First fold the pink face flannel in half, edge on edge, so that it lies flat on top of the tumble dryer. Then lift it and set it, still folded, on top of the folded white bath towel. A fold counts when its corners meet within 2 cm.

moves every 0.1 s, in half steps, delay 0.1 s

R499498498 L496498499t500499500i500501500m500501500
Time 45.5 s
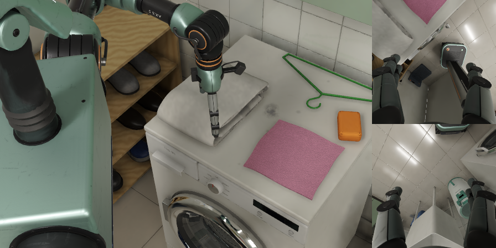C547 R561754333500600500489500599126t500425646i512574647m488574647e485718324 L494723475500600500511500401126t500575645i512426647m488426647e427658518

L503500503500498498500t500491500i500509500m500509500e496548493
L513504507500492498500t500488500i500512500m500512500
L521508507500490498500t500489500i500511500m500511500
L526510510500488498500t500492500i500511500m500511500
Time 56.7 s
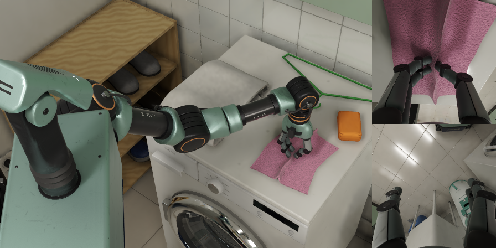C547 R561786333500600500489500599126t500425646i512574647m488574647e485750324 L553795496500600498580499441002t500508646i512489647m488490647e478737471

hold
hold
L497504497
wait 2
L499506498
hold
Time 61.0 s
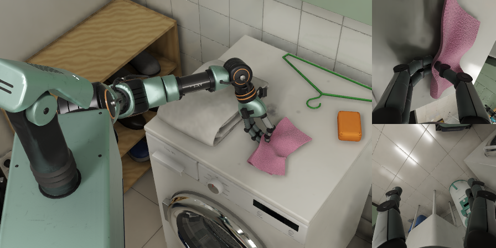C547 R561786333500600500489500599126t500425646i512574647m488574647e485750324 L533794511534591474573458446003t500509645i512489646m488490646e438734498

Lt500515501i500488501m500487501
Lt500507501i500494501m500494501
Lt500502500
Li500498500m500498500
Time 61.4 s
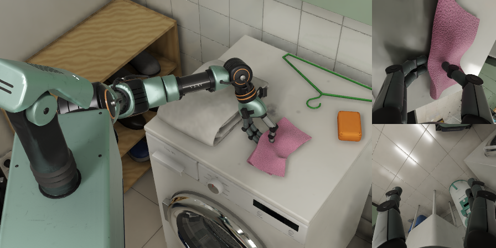C547 R561786333500600500489500599126t500425646i512574647m488574647e485750324 L533794511534591474573458446029t500525645i512478646m488478646e438734498

hold
Li500497500m500498500
hold
Li500497501m500498501
hold
L499488498502500500500m500498501
L499474498505500505500
L501458496510500511500i500499500
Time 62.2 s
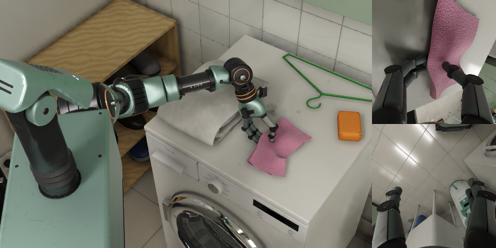C547 R561786333500600500489500599126t500425646i512574647m488574647e485750324 L533793511533591475573458446031t500524645i512476647m488476647e438734498

L506448493513500515500i500501500m500501500
L509446490514500520500
L512446486515500522500
L513446487517500523500
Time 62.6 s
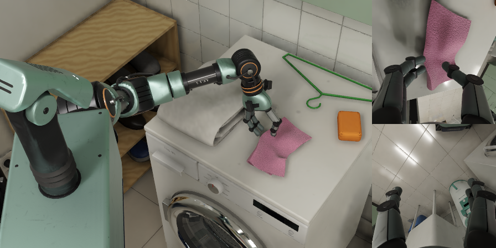C547 R561786333500600500489500599126t500425646i512574647m488574647e485750324 L534784510524595482577470443032t500524645i512476647m488476647e443733498

L511454490514500520500
L506466491509500514500
hold
L499496498502500500500
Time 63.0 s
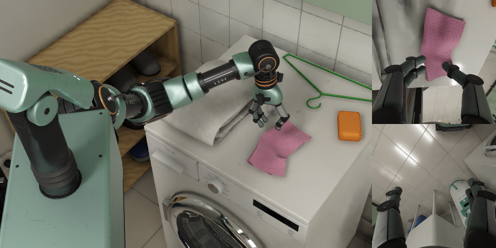C547 R561786333500600500489500599126t500425646i512574647m488574647e485750324 L536775509511599492580487441031t500525645i512476647m488477647e454734493

L496498499
hold
hold
L485510486500498500500
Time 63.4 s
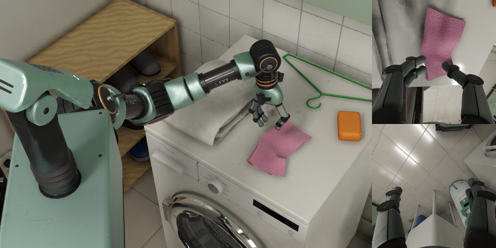C547 R561786333500600500489500599126t500425646i512574647m488574647e485750324 L536775509510599492580487441031t500525645i512476647m488477647e455735493

L469524474500494500500
L456536463500492500500
L451540457500492500500
L452544460500492500500
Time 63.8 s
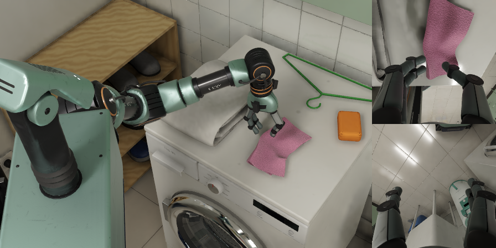C547 R561786333500600500489500599126t500425646i512574647m488574647e485750324 L531780504510599493582488444031t500525645i512476647m488477647e448737493

L461548466500492500500
L476546480
L490540491
L499522498
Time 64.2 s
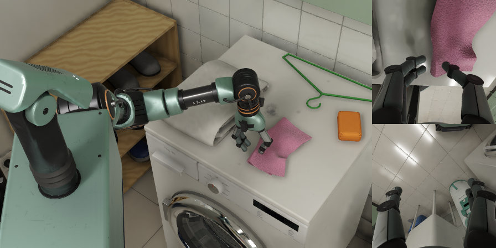C547 R561786333500600500489500599126t500425646i512574647m488574647e485750324 L523790498511599494585488448031t500525645i512476647m488477647e438740492

hold
hold
hold
hold
hold
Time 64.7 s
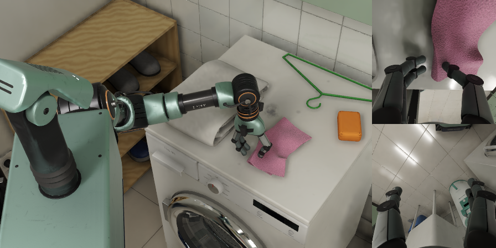C547 R561786333500600500489500599126t500425646i512574647m488574647e485750324 L523793498511599494584488448031t500524645i512476647m488477647e438741491

L498502500
L499506498
L499508498
L496508499
L496510499
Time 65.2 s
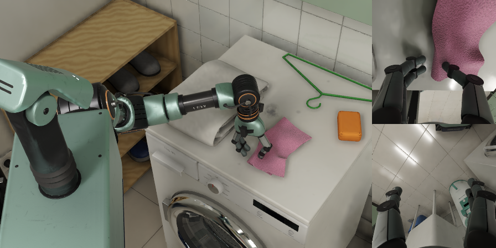C547 R561786333500600500489500599126t500425646i512574647m488574647e485750324 L523794497511599493584488448031t500524645i512476647m488477647e438742490

L499494498
hold
L500494500
hold
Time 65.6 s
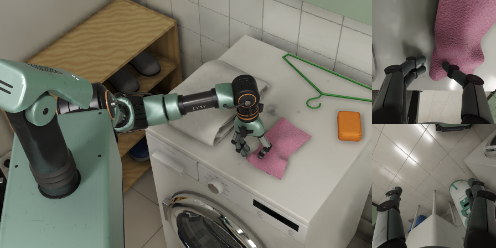C547 R561786333500600500489500599126t500425646i512574647m488574647e485750324 L523794497511599494584488448031t500525645i512476647m488477647e438742490

hold
hold
Lt500496501i500506500m500506500
hold
Lt500495500i500506500m500506500
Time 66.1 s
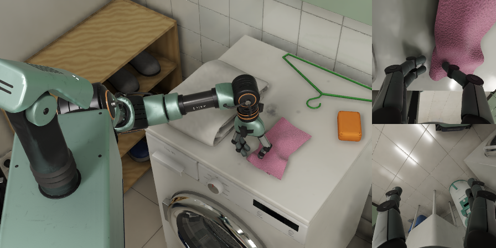C547 R561786333500600500489500599126t500425646i512574647m488574647e485750324 L523794498511599494584488448029t500524645i512477647m488478647e438742490

Lt500494500i500506500m500506500
Lt500494500i500506500m500506500
Lt500494500i500506500m500506500
Lt500494500i500506500m500506500
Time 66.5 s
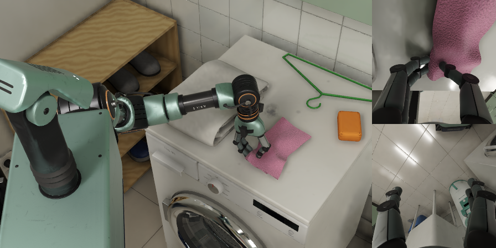C547 R561786333500600500489500599126t500425646i512574647m488574647e485750324 L523794498511599494584488448014t500517646i512486647m488486647e438742490

Lt500493499i500506499m500506499
L499500498t500493499i500506499m500507499
Lt500493499i500506499m500507499
L499500498t500498499i500506499
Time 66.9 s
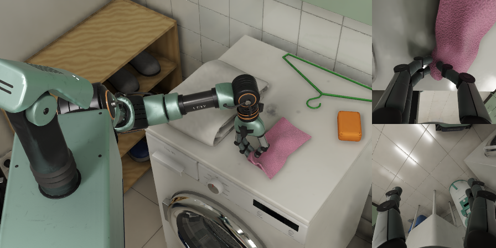C547 R561786333500600500489500599126t500425646i512574647m488574647e485750324 L523794498511599494584488448005t500512646i512490647m488491647e438742490

Li500507499m500507499
Li500507499m500503499
Li500507499
Lt500497499i500508499
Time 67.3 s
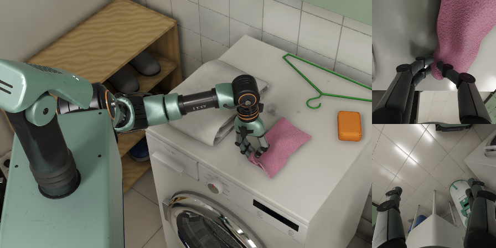C547 R561786333500600500489500599126t500425646i512574647m488574647e485750324 L523794498511599494584488448004t500514647i512492648m488493648e438742490

Lt500493497i500505497m500506497
L498500500t500488495i500508496m500509496
Lt500485494i500510495m500512496
Lm500511496
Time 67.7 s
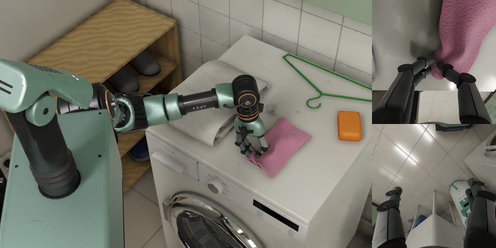C547 R561786333500600500489500599126t500425646i512574647m488574647e485750324 L523794498511599494584488448002t500514646i512494647m488494647e438742490

hold
L499500498
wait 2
Li500509496
Lt500493496i500503497m500503497
Lt500503498i500491499m500491499
Lt500511500i500483500m500483500
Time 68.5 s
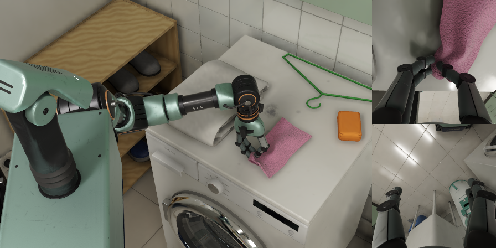C547 R561786333500600500489500599126t500425646i512574647m488574647e485750324 L523794498511599494584488448004t500513645i512492646m488493646e438742490

Lt500512500i500483500m500482500
Lt500512500m500488500
Lt500508500i500495500m500495500
Lt500505500i500499500
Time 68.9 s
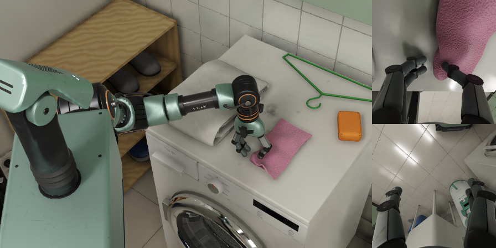C547 R561786333500600500489500599126t500425646i512574647m488574647e485750324 L523794498511599494584488448033t500526645i512476646m488477646e438742490

Lt500503501
Lt500501501
hold
Lt500499500
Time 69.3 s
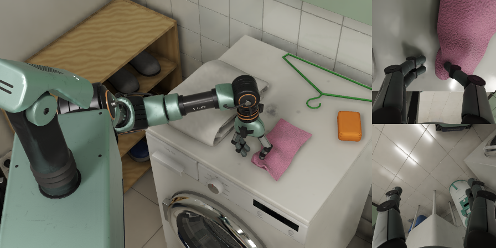C547 R561786333500600500489500599126t500425646i512574647m488574647e485750324 L523794498511599494584488448035t500528646i512476646m488476647e438742490

Lt500498500
L498494500t500498500
L498480500t500498500
L498464500t500498500
L505454503
L516454512501504502500
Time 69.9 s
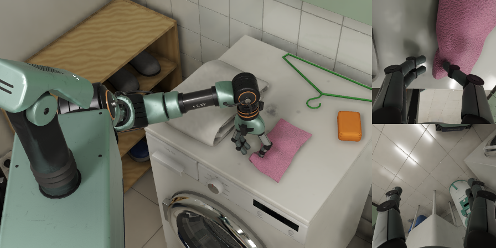C547 R561786333500600500489500599126t500425646i512574647m488574647e485750324 L523791498511599494584488448032t500526646i512476646m488476647e438741492

L531464524501508502500
L542472531501510504500
L540480528501510504500
L530484522503508503500
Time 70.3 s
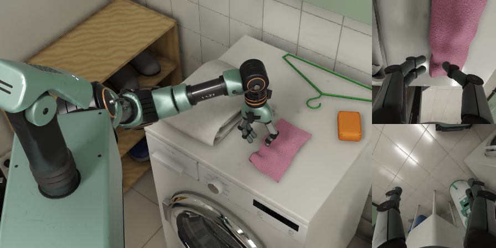C547 R561786333500600500489500599126t500425646i512574647m488574647e485750324 L529784502508599494582490444032t500525646i512476646m488476647e447739492

L512490509
hold
hold
L498498500
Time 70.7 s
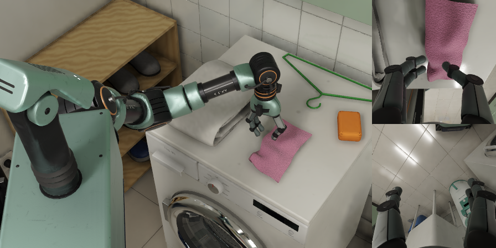C547 R561786333500600500489500599126t500425646i512574647m488574647e485750324 L533782505507600495580491441032t500525646i512476646m488476647e453738490

hold
L497498497t500496500i500504500m500504500
L485502486t500496499i500502500m500502500
L469506474499500498500t500497500i500503500m500503500
